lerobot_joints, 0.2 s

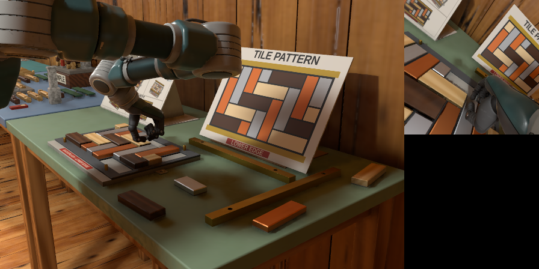R joints 78 32 -102 115 38 -92 114, 496 -53 884, 0 0 -100, 91 -42 0, 0, tips 18 37 106, 19 57 108, 6 43 75, -10 40 66, -22 39 60. Torso joints 718. Base. Camera -379 -698 1232, 84 46 -29, 47 -88 -2
{"j1.pos": 78.2, "j2.pos": 32.3, "j3.pos": -102.3, "j4.pos": 115.4, "j5.pos": 38.0, "j6.pos": -92.5, "j7.pos": 113.8, "grip.pos": 0, "thumb_x.pos": 17.7, "thumb_y.pos": 36.6, "thumb_z.pos": 106.1, "index_x.pos": 18.7, "index_y.pos": 57.3, "index_z.pos": 107.8, "middle_x.pos": 6.2, "middle_y.pos": 43.3, "middle_z.pos": 74.6, "ring_x.pos": -9.9, "ring_y.pos": 40.3, "ring_z.pos": 66.2, "little_x.pos": -21.7, "little_y.pos": 39.0, "little_z.pos": 59.6, "t1.pos": 717.8, "forward.pos": 0.0, "left.pos": 0.0, "turn_left.pos": 0.0}

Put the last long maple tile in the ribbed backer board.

{"j1.pos": 78.8, "j2.pos": 32.4, "j3.pos": -101.5, "j4.pos": 116.0, "j5.pos": 39.0, "j6.pos": -93.2, "j7.pos": 113.4, "grip.pos": 0, "thumb_x.pos": 17.7, "thumb_y.pos": 37.3, "thumb_z.pos": 105.3, "index_x.pos": 18.6, "index_y.pos": 57.5, "index_z.pos": 107.9, "middle_x.pos": 6.1, "middle_y.pos": 43.8, "middle_z.pos": 74.4, "ring_x.pos": -9.9, "ring_y.pos": 40.3, "ring_z.pos": 66.6, "little_x.pos": -20.9, "little_y.pos": 38.3, "little_z.pos": 58.9, "t1.pos": 717.8, "forward.pos": 0.0, "left.pos": 0.0, "turn_left.pos": 0.0}
